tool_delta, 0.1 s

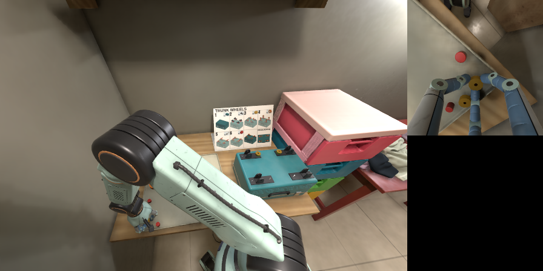R -269 736 187, 1 100 0, -94 1 -34, 23, tips 0 -19 147, 17 10 147, -17 10 147. Base. Camera 757, 0 69 72, 100 0 0

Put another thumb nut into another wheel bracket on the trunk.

R500500497500500500484t500512494i486492492m515491491 B500500500
